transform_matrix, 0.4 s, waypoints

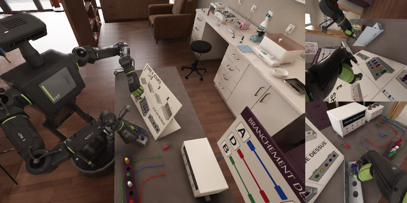R 553 34 94, 4 53 -85, 88 -42 -23, 2, tips 15 35 124, 16 59 125, 7 45 63, -10 43 56, -22 42 51. L 461 242 178, 53 22 -82, -37 93 1, 24, tips 15 -20 124, 15 -74 126, 7 -43 74, -10 -40 66, -21 -39 59. Base. Camera 804 -276 842, -29 58 -76, 89 45 0
right matrix: 0.479 0.877 0.038 0.553 0.733 -0.423 0.532 0.034 0.483 -0.227 -0.846 0.094; gripper: 0.002; thumb: 0.015 0.035 0.124; index: 0.016 0.059 0.125; middle: 0.007 0.045 0.063; ring: -0.010 0.043 0.056; little: -0.022 0.042 0.051
left matrix: -0.763 -0.375 0.526 0.461 -0.306 0.927 0.217 0.242 -0.569 0.005 -0.822 0.178; gripper: 0.024; thumb: 0.015 -0.020 0.124; index: 0.015 -0.074 0.126; middle: 0.007 -0.043 0.074; ring: -0.010 -0.040 0.066; little: -0.021 -0.039 0.059
base: 0.000 0.000 0.000

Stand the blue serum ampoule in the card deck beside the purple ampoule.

right matrix: 0.414 0.898 0.153 0.547 0.768 -0.434 0.470 0.036 0.488 -0.077 -0.869 0.084; gripper: 0.000; thumb: 0.017 0.047 0.120; index: 0.018 0.047 0.121; middle: 0.007 0.045 0.062; ring: -0.010 0.043 0.055; little: -0.021 0.041 0.052
left matrix: -0.764 -0.375 0.526 0.461 -0.305 0.927 0.218 0.242 -0.569 0.006 -0.822 0.178; index: 0.015 -0.074 0.125; middle: 0.006 -0.043 0.074
